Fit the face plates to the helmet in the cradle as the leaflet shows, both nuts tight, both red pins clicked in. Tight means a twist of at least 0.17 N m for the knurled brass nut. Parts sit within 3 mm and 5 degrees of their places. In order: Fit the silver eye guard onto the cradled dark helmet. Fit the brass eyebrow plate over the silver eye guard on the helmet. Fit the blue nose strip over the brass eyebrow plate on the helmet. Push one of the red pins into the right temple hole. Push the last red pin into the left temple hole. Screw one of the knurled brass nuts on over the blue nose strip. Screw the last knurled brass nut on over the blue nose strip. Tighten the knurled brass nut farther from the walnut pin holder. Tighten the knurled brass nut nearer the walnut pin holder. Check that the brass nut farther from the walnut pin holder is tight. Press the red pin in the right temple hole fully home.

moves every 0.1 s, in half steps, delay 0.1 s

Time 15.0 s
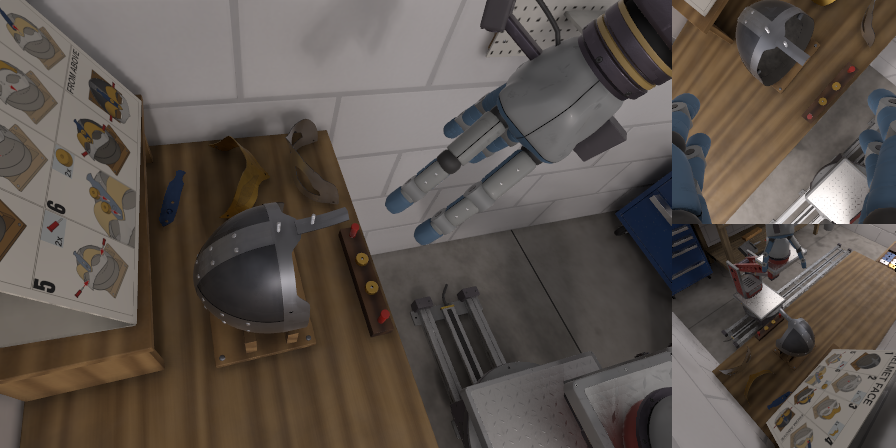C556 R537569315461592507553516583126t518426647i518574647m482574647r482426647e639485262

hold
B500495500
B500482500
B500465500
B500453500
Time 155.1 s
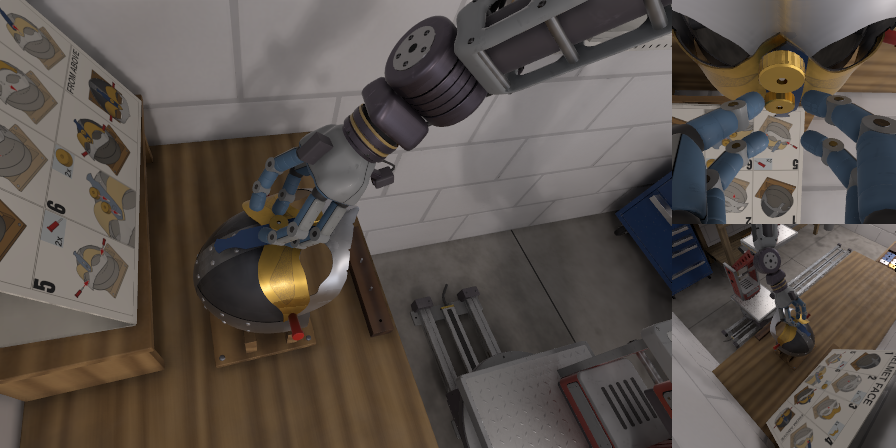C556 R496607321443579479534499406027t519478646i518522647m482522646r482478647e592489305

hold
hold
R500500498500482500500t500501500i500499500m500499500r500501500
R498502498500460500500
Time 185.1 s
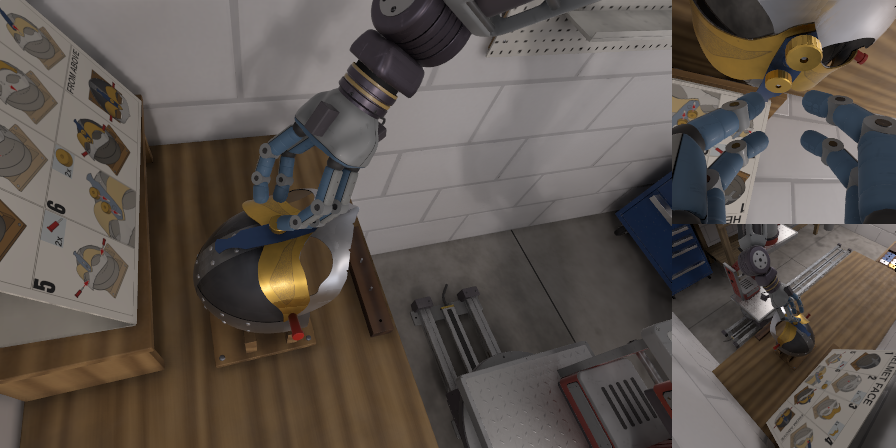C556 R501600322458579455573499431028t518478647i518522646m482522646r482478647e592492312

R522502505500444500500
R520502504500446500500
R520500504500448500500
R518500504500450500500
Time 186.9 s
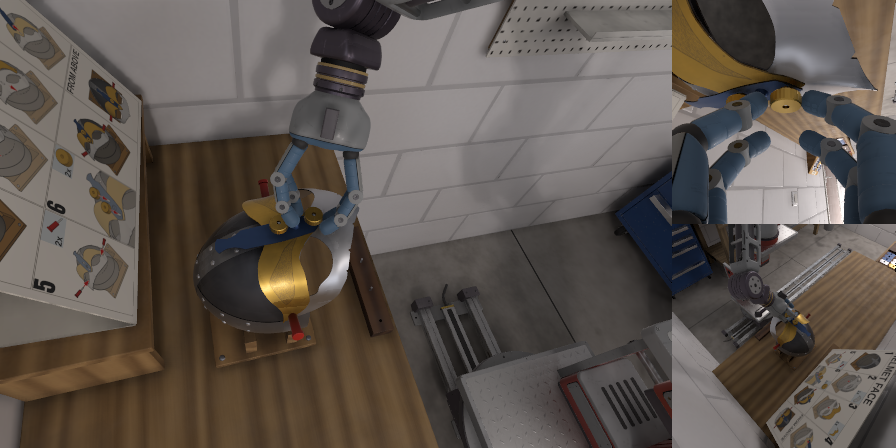C556 R508605323491579439599499484023t518482647i518521647m482518647r482482647e583506319

R500500500t500505500i500501500m500495500r500505500
Rt501500500m500495500r500505500
Rt500500499m500495500r500505500
Rm500495500r500505500
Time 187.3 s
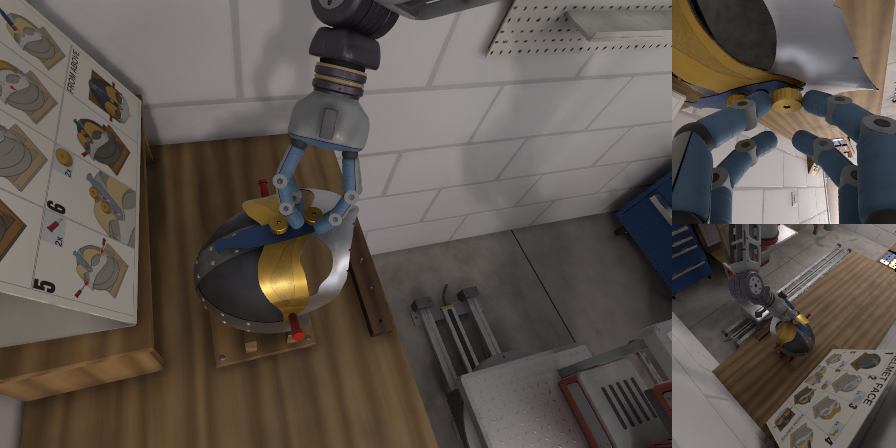C556 R508605323491579439599499484023t519483647i518522647m482513647r482488647e583506319

Rm500495500r500505500
Rm500495500r500505500
Rm500495500r500506500
Rt500506498i500490497m500491496r500509496
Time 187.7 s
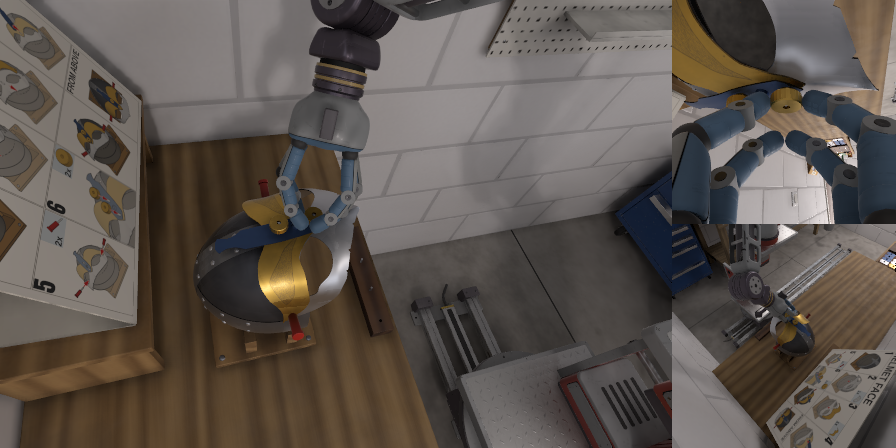C556 R508605323491579439599499484023t518483647i518522647m482507647r482493647e583506319

Rt500521490i500470486m500473482r500528482
Rt500533481i500455472m500459466r500541465
Rt500535477i500452467m500456461r500544460
R500498500500502500500
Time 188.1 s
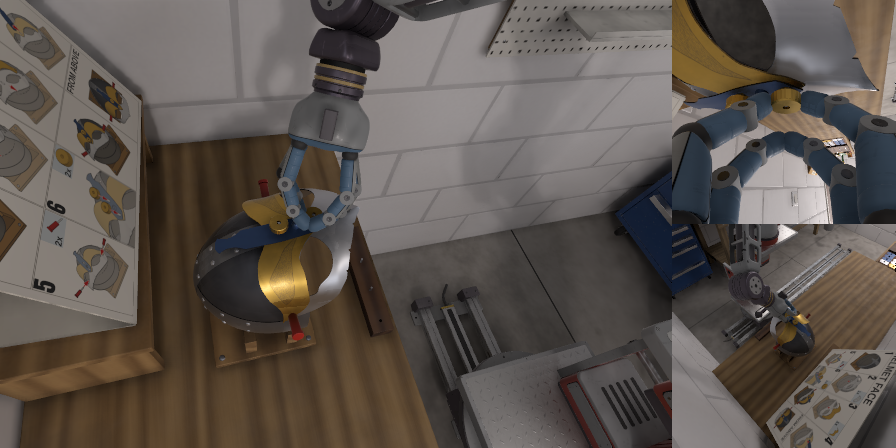C556 R508605323491579439599499484017t518486645i518519645m482505645r482496645e583506319

R500498500500514500500r500543462
R500498502500528500500
R500498502500540500500t501534479
R500498502502546500500
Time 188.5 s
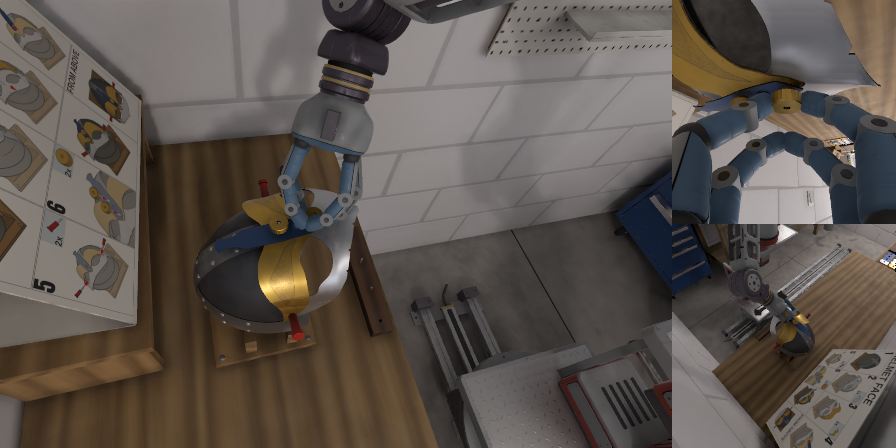C556 R508605323481579441595498468017t518486645i518519645m482505645r482496645e586502318

R500498502502548500500
R502498502500548500500
R502498502500550500500
R502498502502550500500
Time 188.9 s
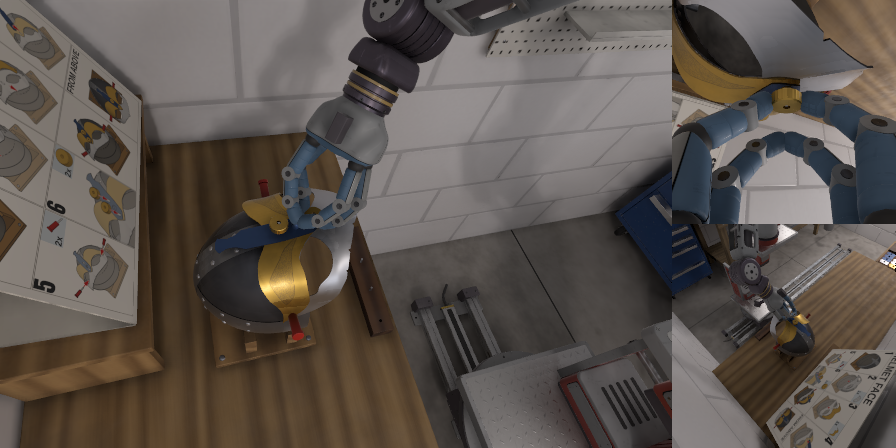C556 R507605323462579452578499438017t519486645i518519645m482505645r482496645e592494315

R502498502502548500500
R500498502500548500500
R500498502500548500500
R500498502500548500500
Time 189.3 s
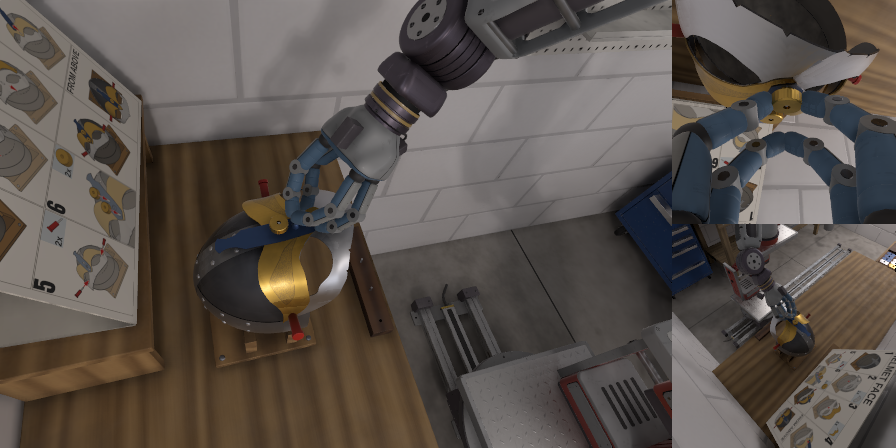C556 R506605324448579468552499415017t519486645i518519645m482505645r482496645e596488310

R500498502500548500500
R500498502500548498500
R500498500500544498500
R502498500500538500500
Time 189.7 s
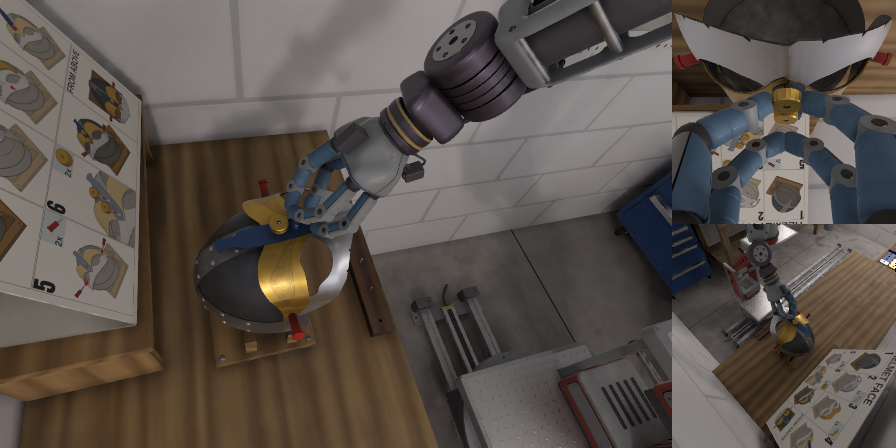C556 R506605325441580486522499402017t519486645i518519645m482505645r482496645e599483305

R502500500502522500500
hold
R500498500500502500500
hold
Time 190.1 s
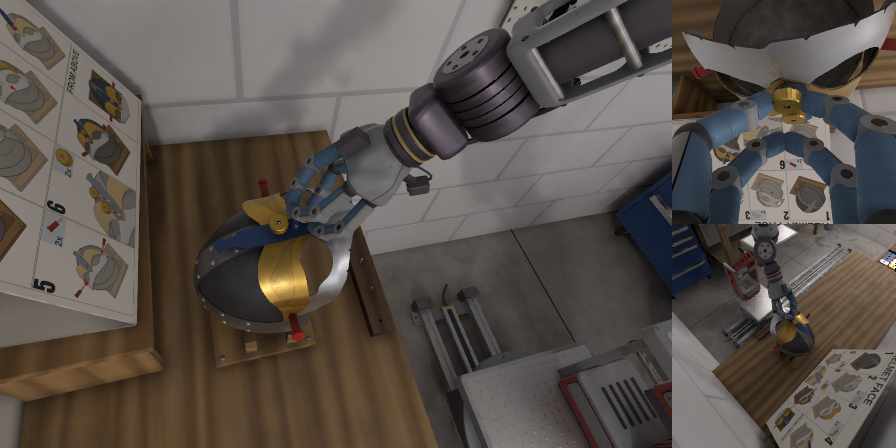C556 R506605325440579493512500401017t519486645i518519645m482505645r482496645e599482303

hold
R500498500500510500500
R502498500500522500500
R502498500500526500500
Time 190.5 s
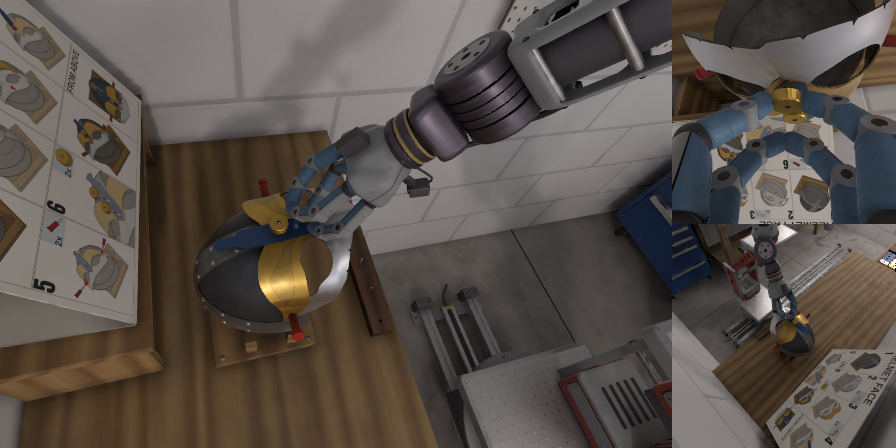C556 R506605326439579497505500400017t519486645i518519645m482505645r482496645e599482301

R502500500500526500500
hold
R500498498500506500500
Rt499534479i501452467
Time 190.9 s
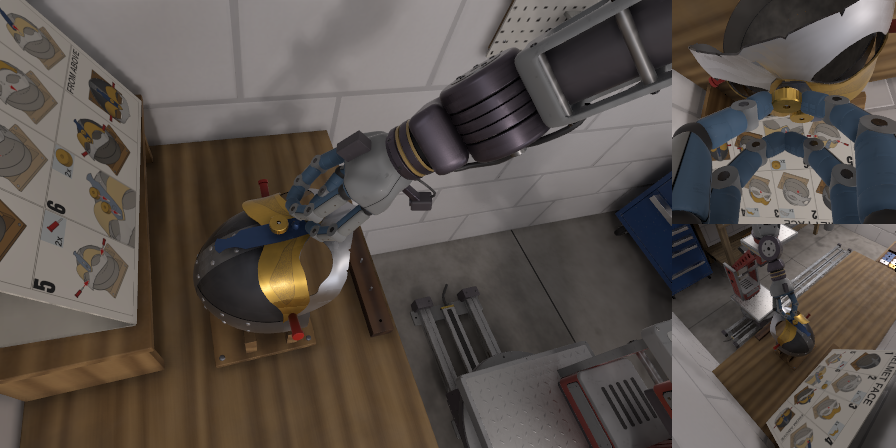C556 R506605326439579504493500400017t519486645i518519645m482505645r482496645e599481299

hold
Rt500527485i501461478m500465474r500536473
R500500500t500510496i500485495m500486493r500514493
R500500502t501500500i500500501m500499500r500501500
Rt500499500i500501500m500501500r500499500
hold
Rt500500499m500500499r500500499
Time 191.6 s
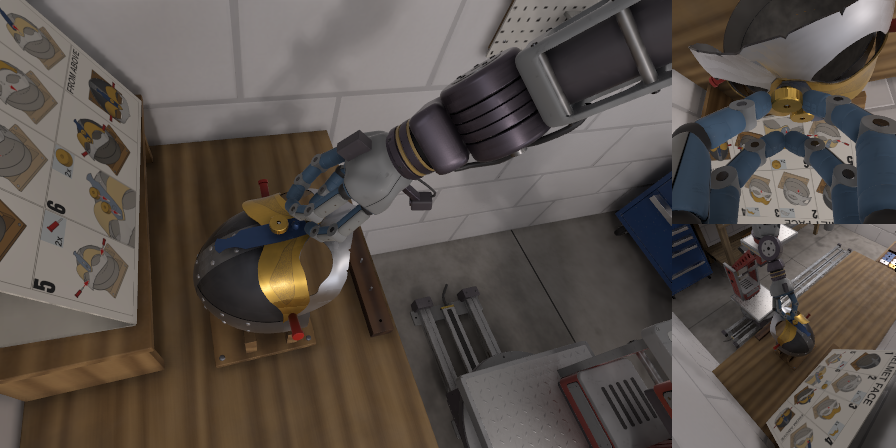C556 R506605326439579504493500400022t519484646i518522646m482507646r482493646e599481299

R500500500500498500500t500498499i500501499m500502499r500498499
R498500500500480500500t500494500i500504500m500506500r500494500
R498500500500458500500t500493501i500506500m500511501r500490501
R500500498500436500500t500496501i500504500m500511501r500488501
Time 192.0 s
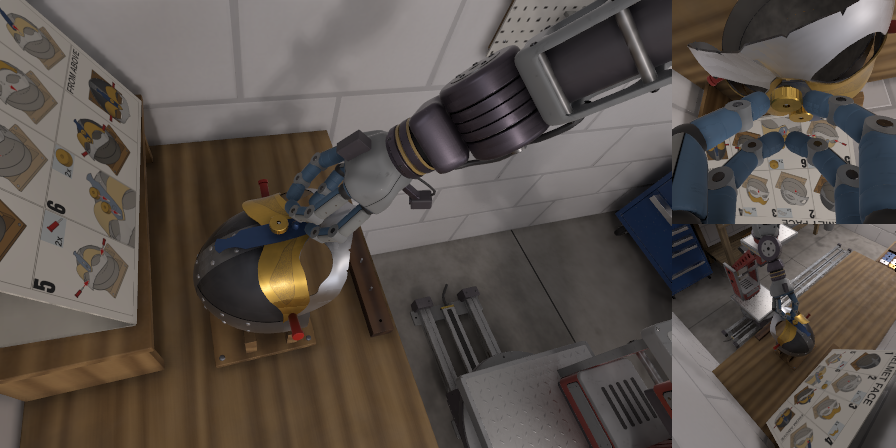C556 R506605326439579499502500400028t519480645i518524646m482511645r482490646e599482302

R500500496500420500500t500500501i500501501m500508501
R500500498500410500500i500498501
R502502498500404498500t500502500i500497500
R502500496500404498500i500497500
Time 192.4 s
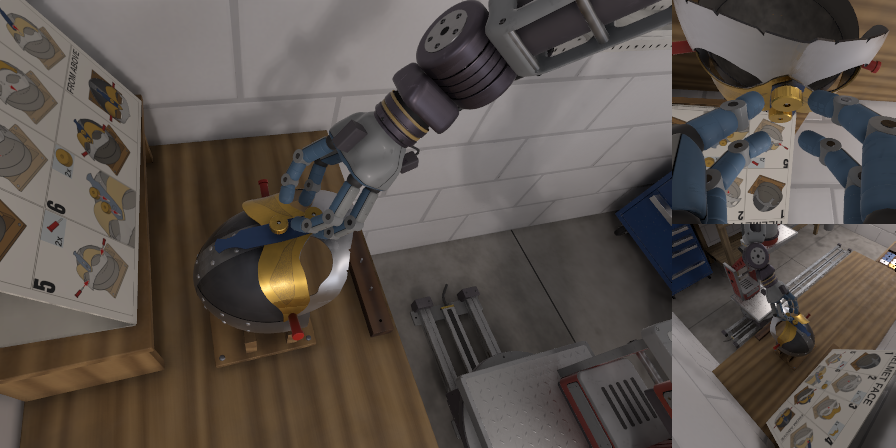C556 R506605324449579466556500417032t519478646i518526647m482520646r482480646e595490312

R504502497500406500500i500497500
R504500498498412500500i500497500
R502500498498424500500
R500500498498448500500
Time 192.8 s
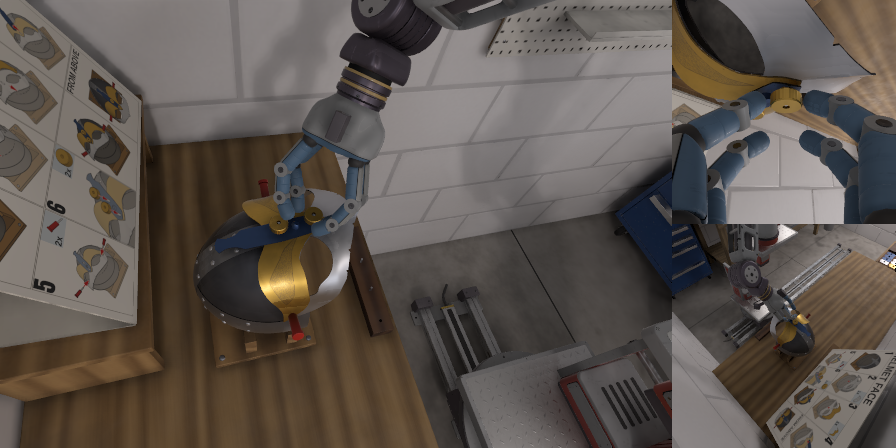C556 R508605323481579442595499468027t519479646i518522647m482521646r482479646e586503318

R500500498500476500500
Ri500498500
Ri500499500
Rt500499500
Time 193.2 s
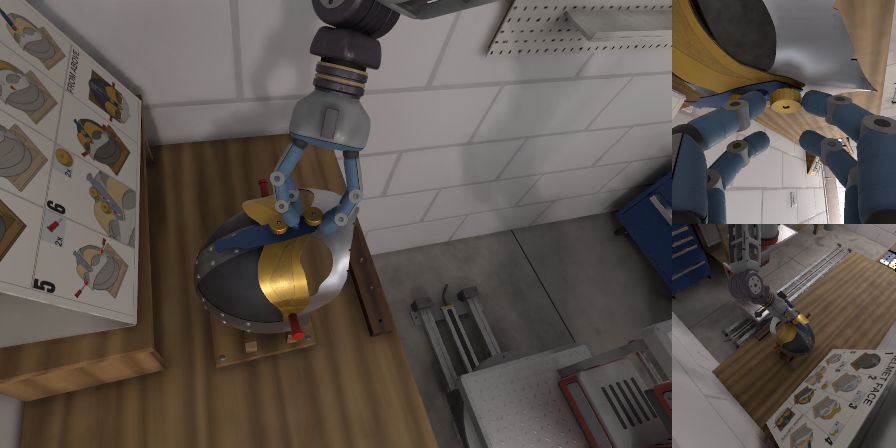C556 R508605323491579439599499484027t519479646i518522647m482521646r482479646e584506319

R500500498t500503500m500497500r500503500
Rt500504500m500496500r500504500
R500502498m500495500r500504500
Rt500504500m500495500r500504500
Rt500499500m500495500r500504500
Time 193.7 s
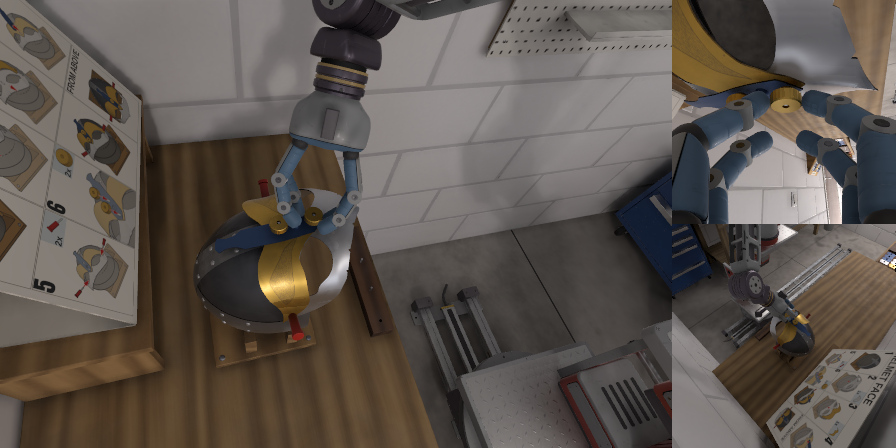C556 R508605323491579439599499484023t519482646i518522647m482516646r482483646e584506319

R500500498m500495500r500504500
Rm500495500r500505500
Rm500495500r500505500
Rm500495500r500505500
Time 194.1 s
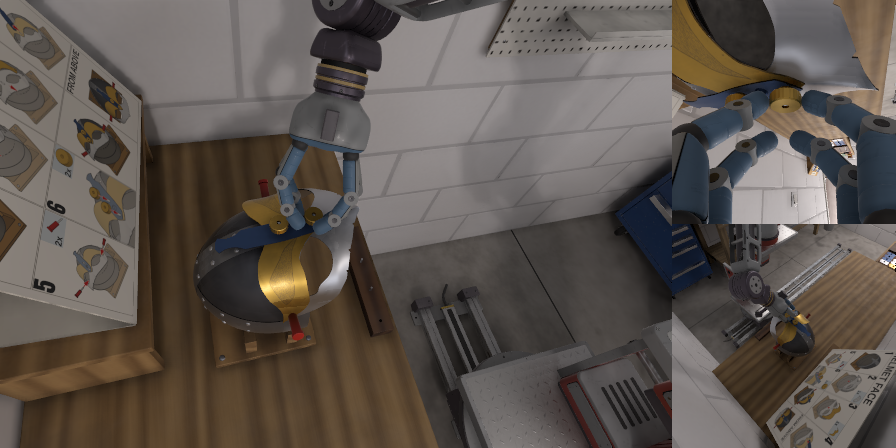C556 R508605322491579439599499484024t519481646i518522647m482511647r482488646e584506319

Rm500495500r500505500
Rm500496500r500505500
Ri500498500m500499500r500501500
Rt500516494i500476491m500478488r500522488
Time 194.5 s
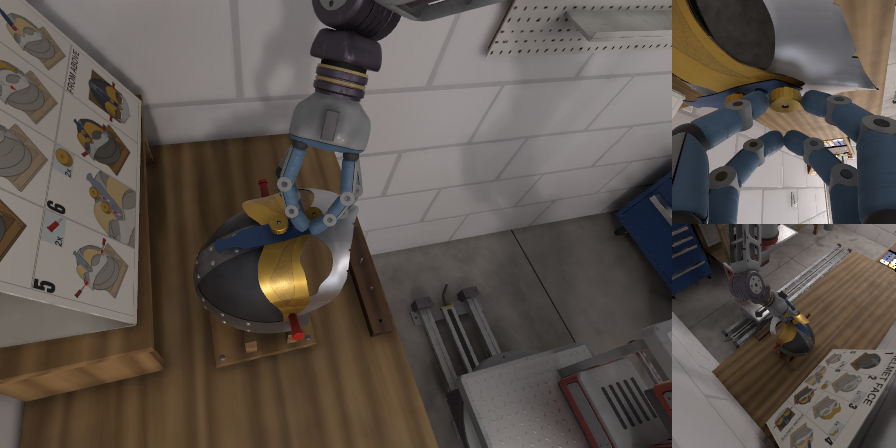C556 R508605322491579439599499484024t519481646i518521647m482507647r482493647e584506319

Rt500529485i500459477m500461471r500538472
Rt500535478i500451465m500455458r500545459
Rm500456460r500544461
R500500502500510500500m500456460r500544461
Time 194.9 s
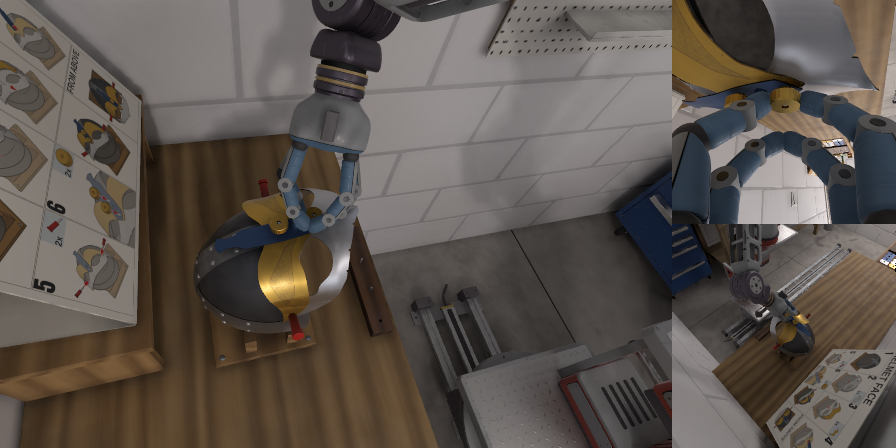C556 R508605322491579439599499484017t519485645i518518646m482504645r482495645e584506319

R500498502500524500500
R500498502500536500500
R500498502500544500500
R500498502500548500500
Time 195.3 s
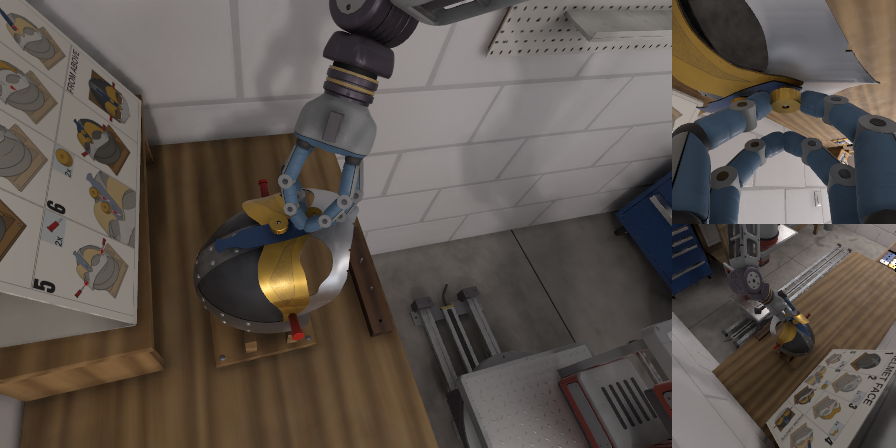C556 R508605322478579443593499463018t519485645i518519646m482504645r482495645e587501318

R500498504500550500500
R501498506500550500500
R500498504500550500500
R500498504502548500500
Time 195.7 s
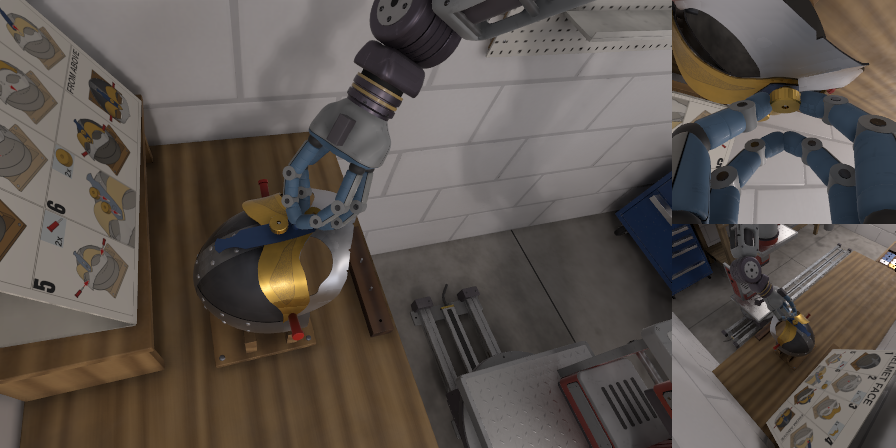C556 R507605323460579453575499434017t518485645i518518645m482504645r482495645e593493315

R500498502502548500500
R500498502500550500500
R500498502500550500500i500453468
R500498502500550498500
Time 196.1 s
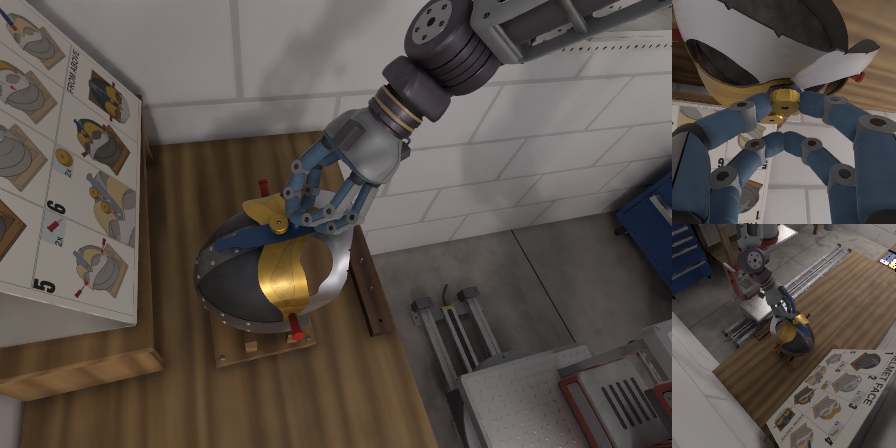C556 R507605324446579470548499412017t518485645i518518645m482504645r482495645e597487310

R500498502500550498500
R500498502500546500500
R500498502502540500500
R502498502500528500500
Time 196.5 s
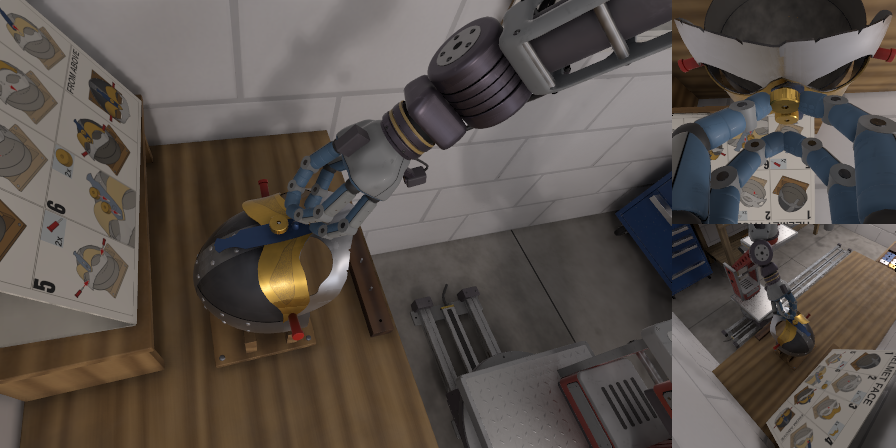C556 R506605325440579489518500402017t518485645i518518645m482504645r482495645e599483304

R502498500500514500500
hold
R500498500
hold
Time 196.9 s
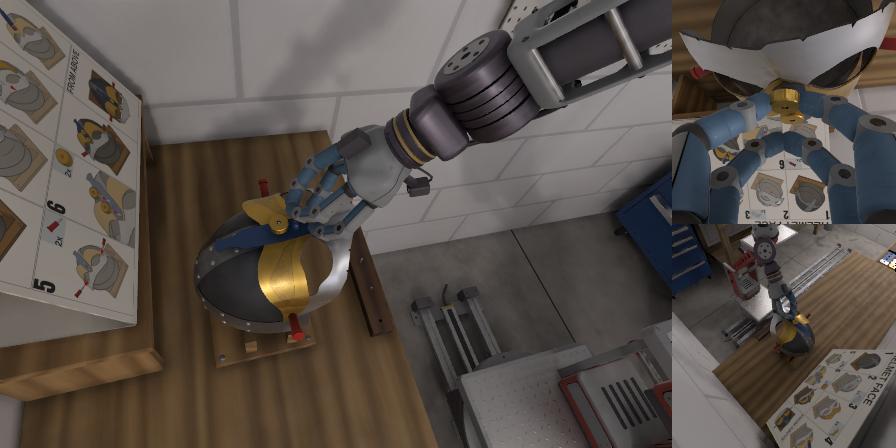C556 R506605325439579492512500401017t518485645i518518645m482504645r482495645e599482303

R500498500500508500500
R500498502500518500500
R502498502500526500500
R502498502500528500500
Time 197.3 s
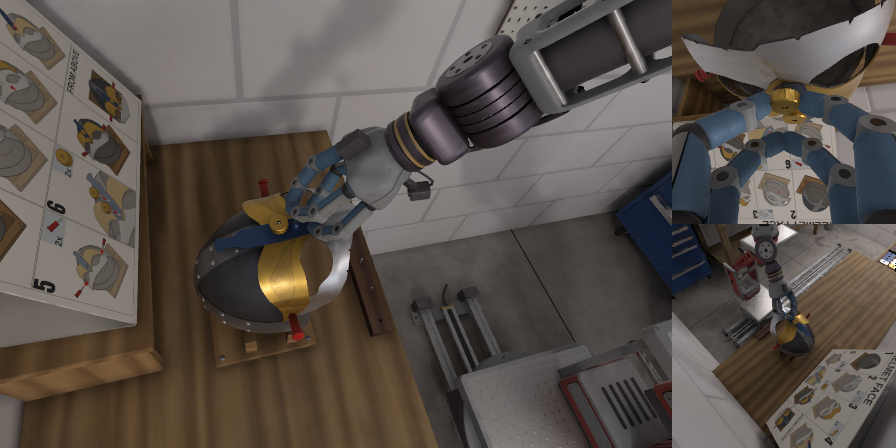C556 R506605325439579498503500400017t518485645i518518645m482504645r482495645e599482301

R502498502500522500500
hold
hold
R500498500t501533480i499455471m500457463r500543464
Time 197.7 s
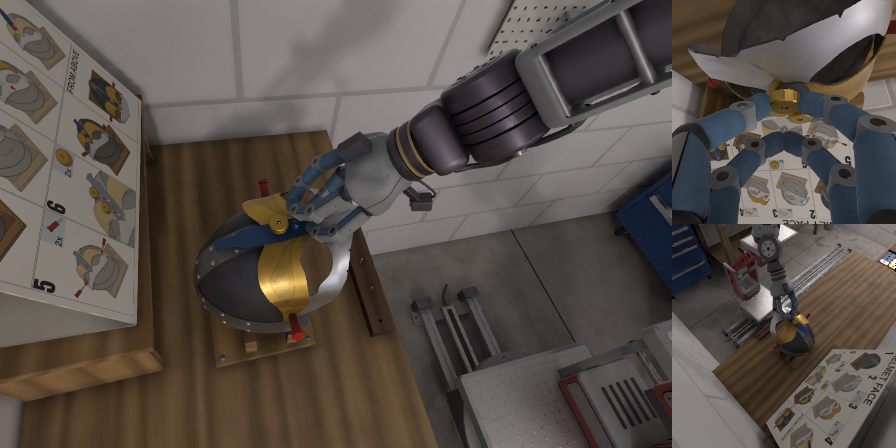C556 R506605326439579504494500400017t518484645i518518645m482504645r482495645e599481299

Rt501517492i499475490m500476486r500524486
R500500500t500500499i500499500m500499500r500501500
Rt500499500i500500501m500501500r500499500
Ri500500499
Ri500500499
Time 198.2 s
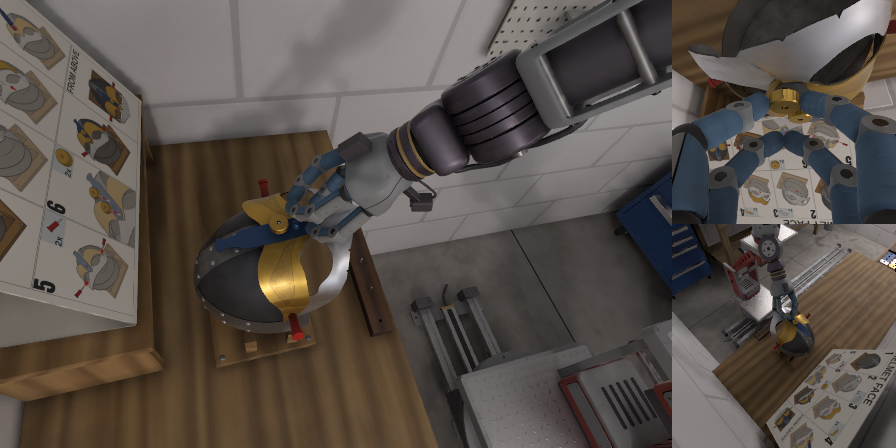C556 R507605326439579504493500400022t518482646i518520646m482506646r482492646e599481299

R498500500500498500500t500500499i500500499m500500499r500500499
R498500500500480500500t500496499i500503500m500503499r500497499
R498500500500460500500
R500500500500440500500m500502500r500498500
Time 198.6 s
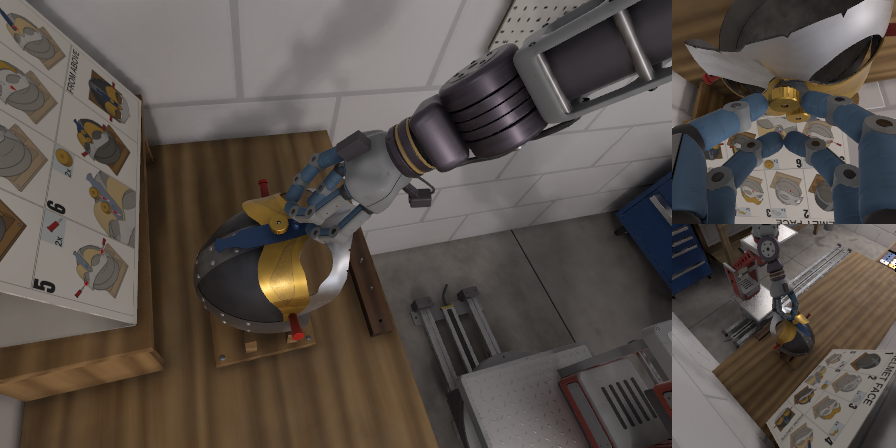C556 R506605325439579496507500400027t518479645i518522645m482508645r482490645e599482302

R500500498500424500500t500499501i500501501m500505501r500495501
R500500498500410500500t501500501m500508501r500491501
R500502496500404498500t501501501m500511501r500490501
R502502496500404498500i500499501
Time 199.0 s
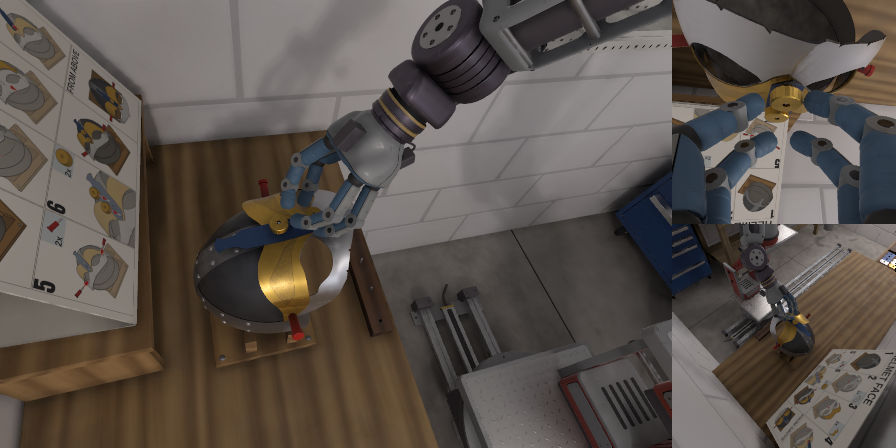C556 R506605324452579462562500422029t518478646i518523646m482516646r482483646e595489312

R504500497500406500500t500501501i500498501
R504500498498412500500
R502500498498422500500i500498500m500501500
R502500498498444500500
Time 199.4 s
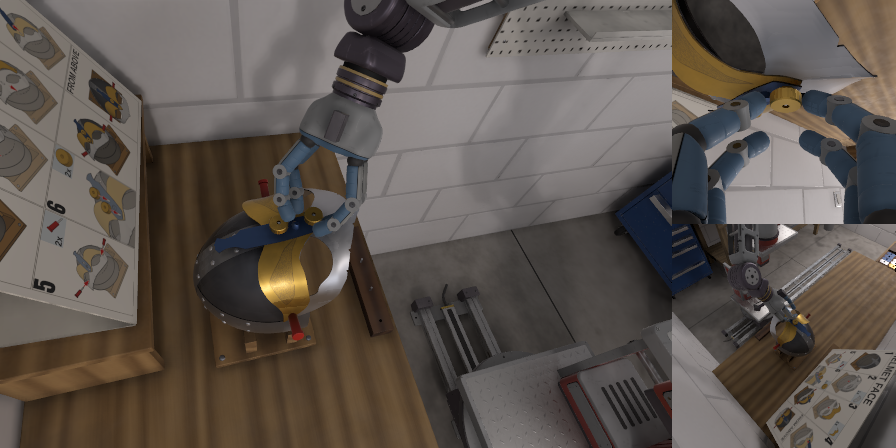C556 R508605323484579441596499473027t518479647i518522647m482520646r482479646e586503318

hold
R500500500500494500500
hold
hold
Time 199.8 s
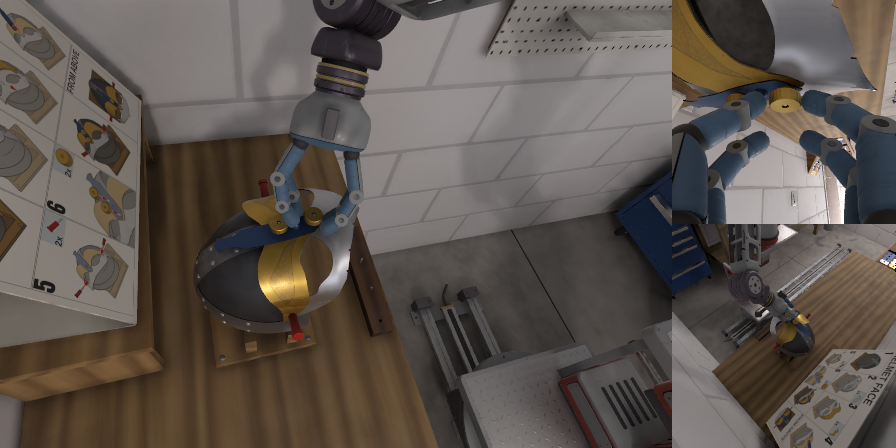C556 R508605323491579439599499484026t518479647i518522647m482521646r482479646e584506319

R500500498t500504500m500497500r500503500
R498500498t500505500m500495500r500504500
Rt500506500r500504500
Rt500501500m500495500r500504500
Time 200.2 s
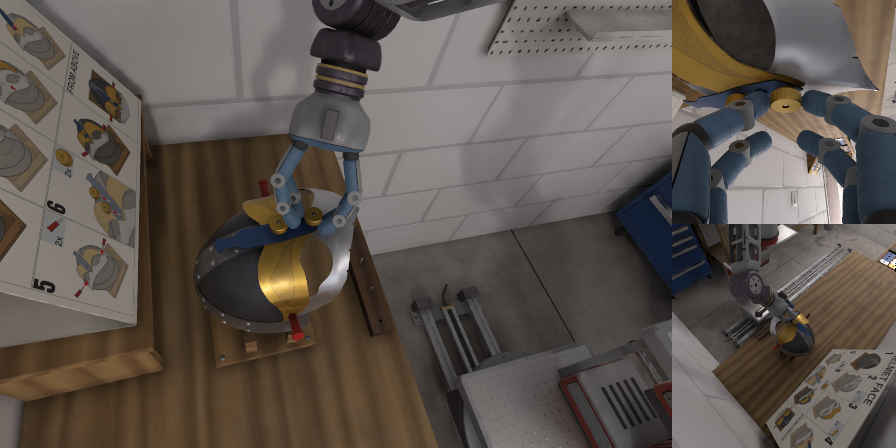C556 R508605323491579439599499484023t518483647i518522647m482517647r482482646e584506319

Rm500495500r500504500
Rm500495500r500504500
Rm500495500r500504500
Rm500495500r500504500
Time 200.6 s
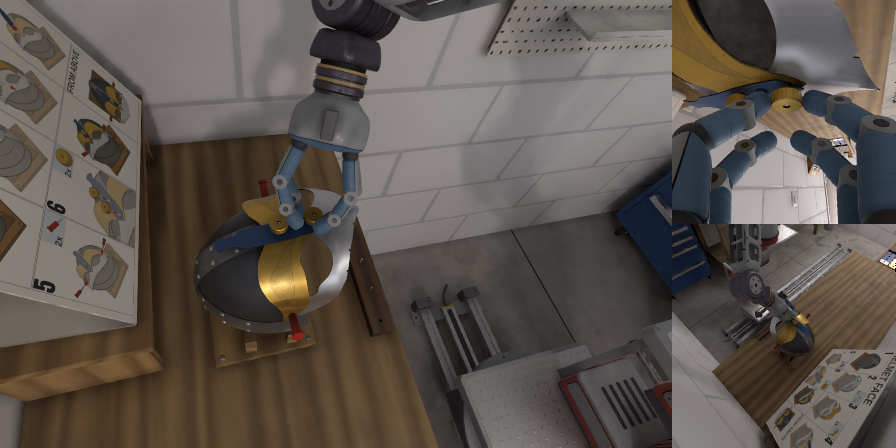C556 R508605323491579439599499484023t518483647i518522647m482511647r482487646e584506319

Rm500495500r500504500
Rm500495500r500504500
Rm500496500r500505500
Rm500497500r500505500
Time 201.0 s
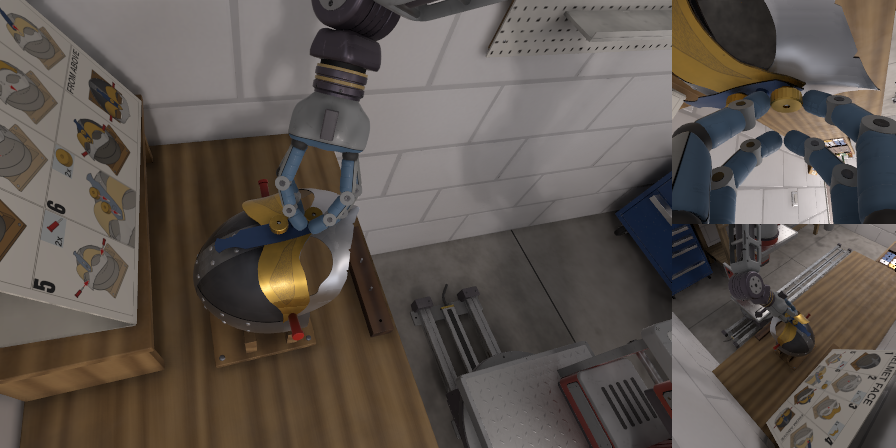C556 R508605323491579439599499484023t518483647i518522647m482506647r482491647e584506319

Rt500502499i500498499r500501499
Rt500516493i500478491m500479488r500519489
Rt500529485i500460478m500462472r500536474
Rt500536476i500450465m500454457r500545460
R500500500500506500500t500535477i500451466m500456459r500544462
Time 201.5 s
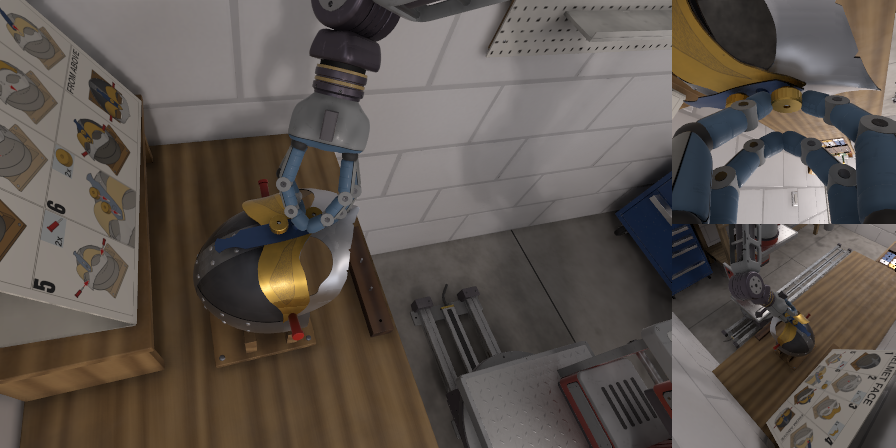C556 R508605322491579439599499484018t519486646i518519646m482503646r482494645e584506319

R500500502500514500500
R502498502500522500500t500534479m500456460
R502498502500524500500
R502498502500524500500
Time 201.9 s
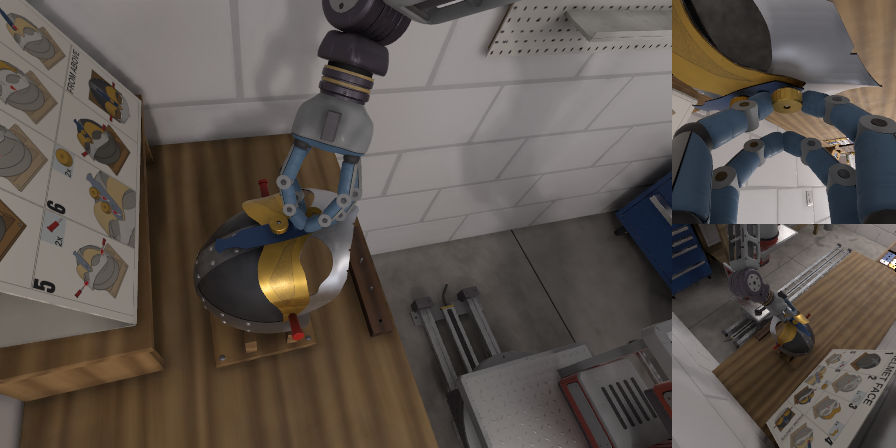C556 R508605323483579441596499471017t518486646i518519645m482503645r482494645e586503318

R500500502500520498500
R500498500500512498500
hold
hold
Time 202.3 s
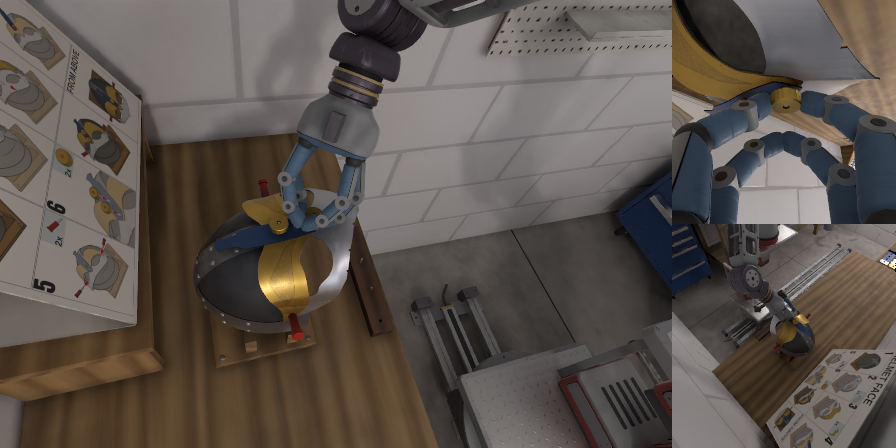C556 R508605323478579443593499463017t518486646i518518645m482503645r482494645e587501318

R500498502500512500500
R500498502502524500500
R500498502502528500500
R500498502500526500500t501535477i500453468
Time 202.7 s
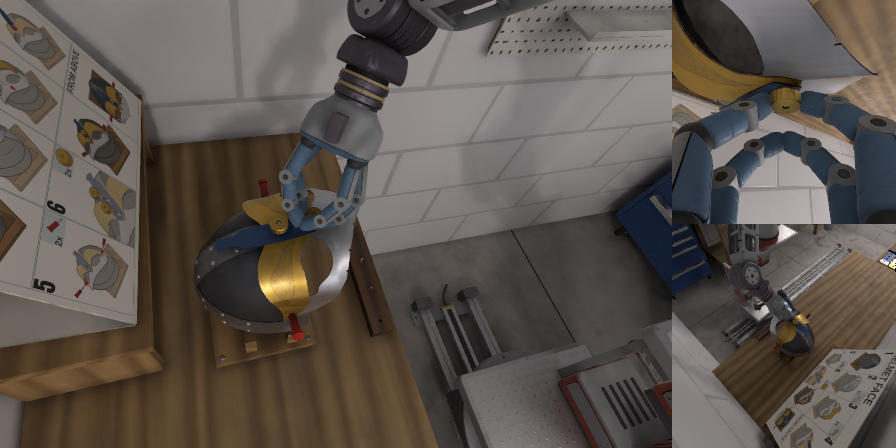C556 R507605323471579446588499452017t517485646i518518645m482503645r482494645e589498317

R500498502500518500500
hold
hold
hold
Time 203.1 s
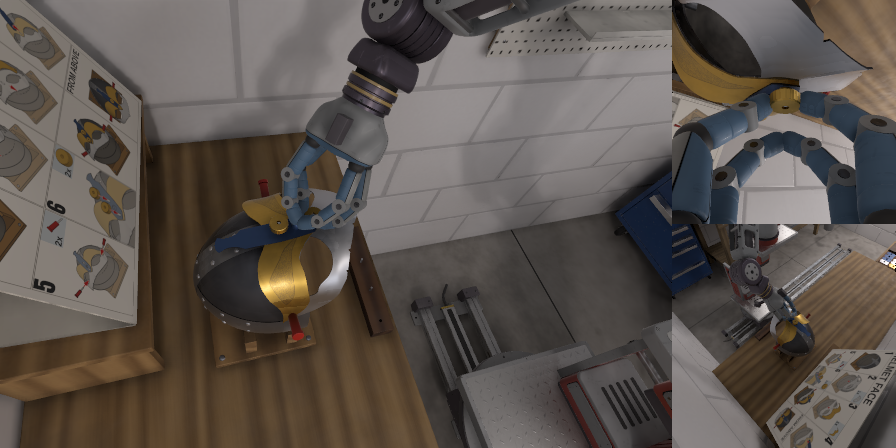C556 R507605323468579448584499446017t517485646i518518645m482503645r482494645e591496316

hold
R500498502500514500500
R500498502500524500500i499454469
R500498502500528500500
R500498502500528500500
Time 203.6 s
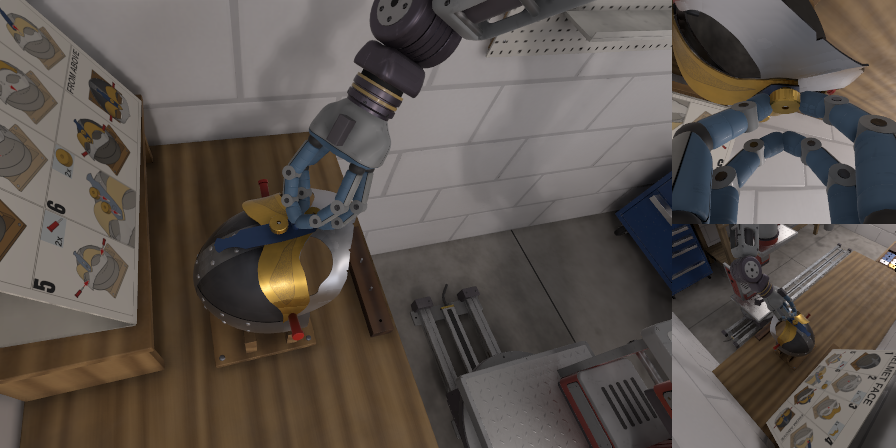C556 R507605323462579452577499437017t517485646i518518644m482503645r482494645e592494315

R500496500500520500500i499454470
Ri499454470
Ri499454470
Ri498454470
R500498502500504500500i498454471
R500498502500514500500t503536476i498454471
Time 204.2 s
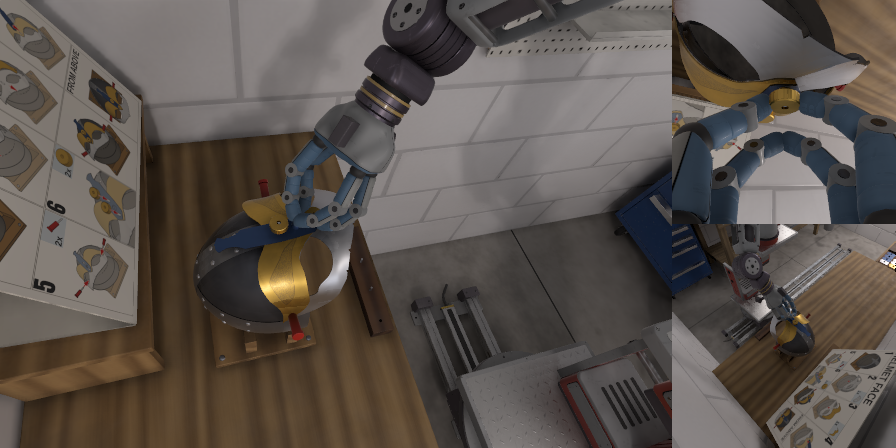C556 R507605323458579455573499431017t517485646i518518644m482503645r482494645e593492314

R500498502500524500500i498454471
R500496502502530500500i498454471
R500498502502528498500i498454471
R500498502500520498500t501536476i498454471
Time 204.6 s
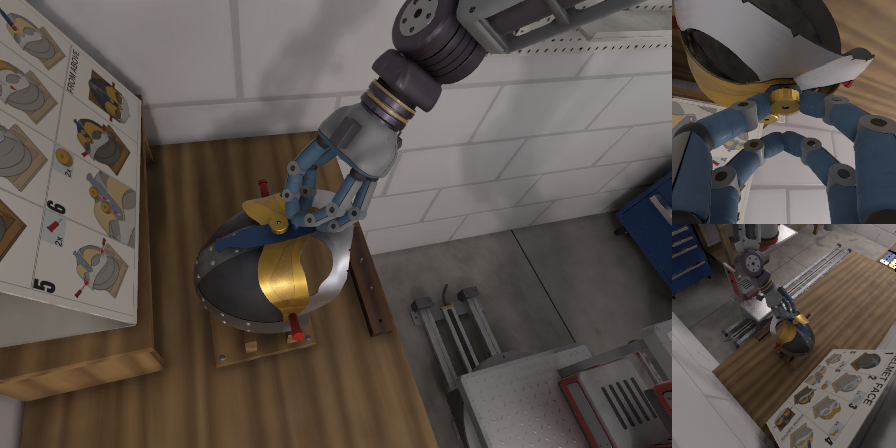C556 R507605324452579462562500422017t518485646i518518644m482503645r482494645e595489312

Ri498454470
Rt499534478i498453469
R497498496i498453469
R497498496500504502500i498453469
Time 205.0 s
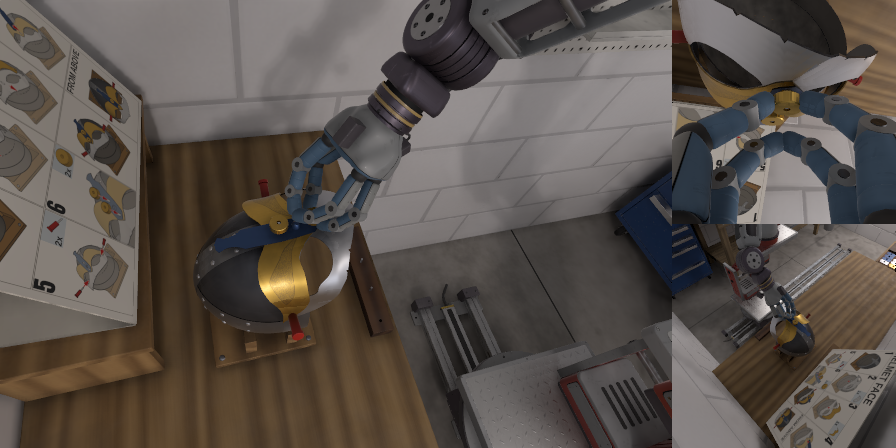C556 R507605325451580465557499418016t519487645i518518645m482503645r482494645e596488311

R497498496500512502500i498453469
R495498495500520500500i498453469
R495498495500526500500i498453469
R495498495500526500500i498453469
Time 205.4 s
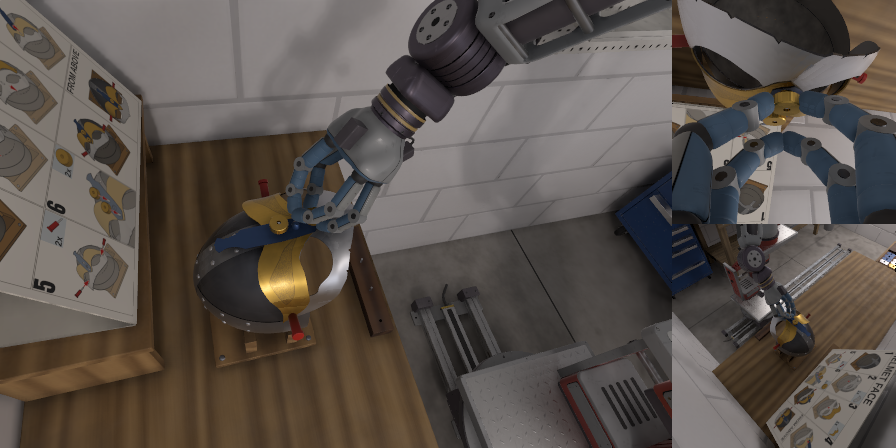C556 R507605325448580470550500413016t518486645i518518645m482503645r482494645e597487309

R495498495500518502500t501535477i498454470
Ri498454471
Rt499532479i500454468
hold
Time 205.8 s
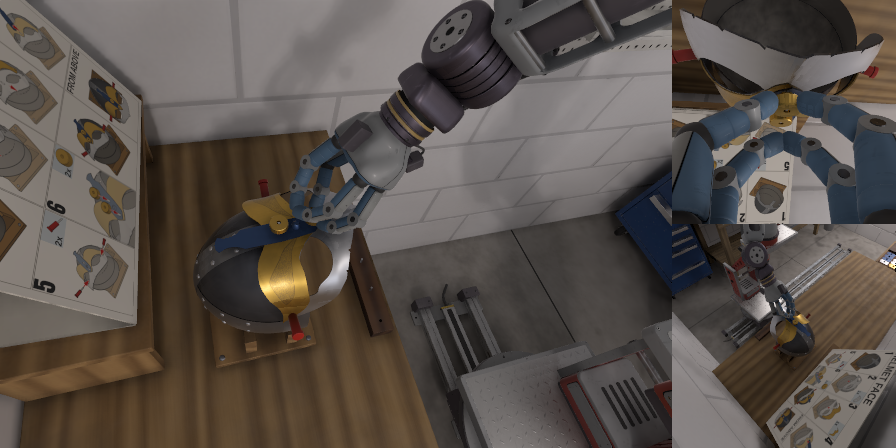C556 R508605325445580476541500409012t520489644i518517645m482503645r482494645e598485308

Rt499524486i500463478m500464472r500536474
R493498495t500509496i500486495m500486493r500514493
R496500498t501500500i500500501m500499500r500501500
R498500500m500500499r500499500
Rt500500499i500500499m500500499
Ri500500499m500500499r500500499
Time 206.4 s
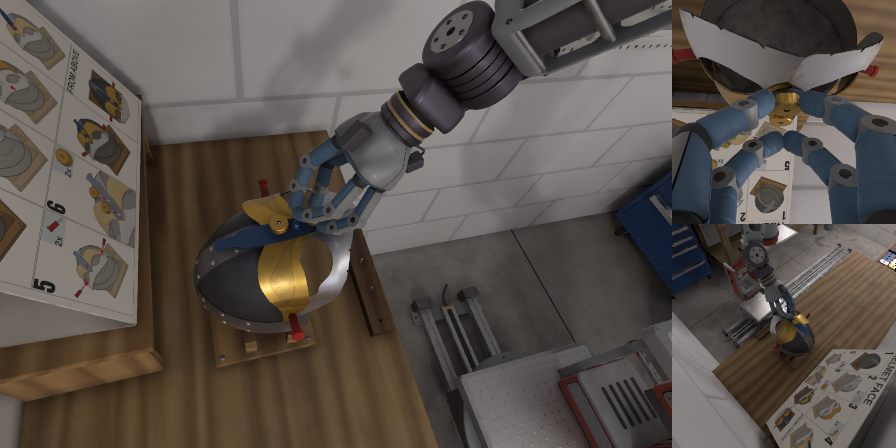C556 R508605325444580476540500409018t520486645i518520646m482506646r482492646e598485308

R496502498500496500500t500498499i500501499m500502499r500498499
R497500496500478500500t499494500i500505500m500506500r500493500
R497500496500456500500t499491502i500507501m500510501r500489501
R498502496498436500500t498491502m500513501
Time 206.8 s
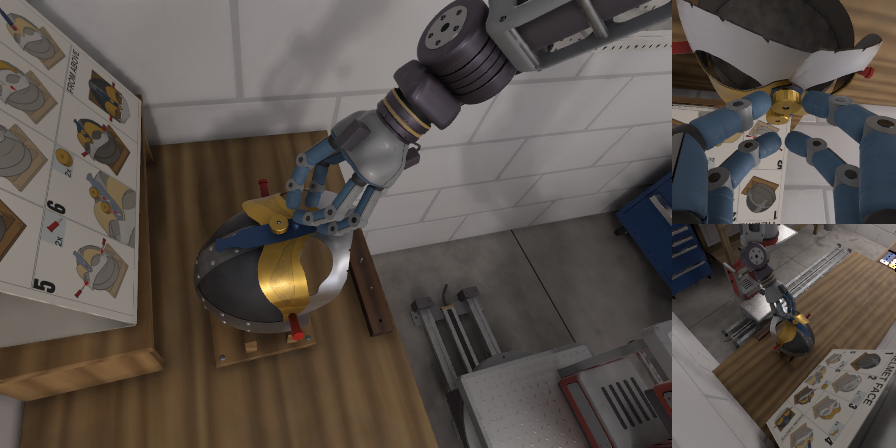C556 R507605324449579468554500416028t519480645i518524645m482511646r482486645e597487310

R498502496498422500500t499497502i500502501r500493501
R498502496500416500500t500501501i500499501
R498500496500418500500t500503500i500497500
R500500496500428498500i500497500
